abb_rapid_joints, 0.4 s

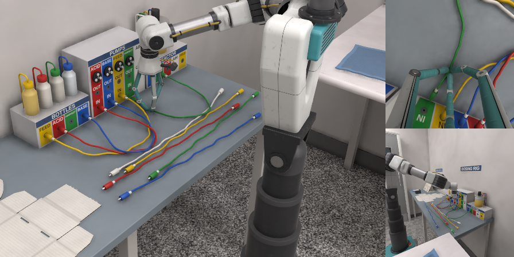R joints 58 49 -78 92 68 -78 -33, 576 -309 792, 0 0 -100, 23 97 0, 7, tips 0 -9 200, 7 4 200, -9 6 200. Torso joints 427. Base. Camera -275 1092 1795, 37 -75 -55, -89 -46 3
MoveAbsJ [57.8,49.2,-78.4,92.5,67.8,-77.5,-33.3], vmax, fine, tool0;
g_MoveTo 6.5;
Set_thumb [0.0,-9.5,200.2];
Set_index [7.4,4.3,200.1];
Set_middle [-9.3,5.7,200.1];
Set_torso [427.4];
Set_base [0.0,0.0,0.0];

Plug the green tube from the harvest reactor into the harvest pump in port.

MoveAbsJ [57.2,49.6,-78.6,93.1,67.7,-77.2,-33.0], vmax, fine, tool0;
g_MoveTo 0.0;
Set_thumb [0.0,-6.3,199.6];
Set_index [2.2,1.3,199.8];
Set_middle [-6.3,3.8,199.8];
Set_base [0.0,0.1,0.0];
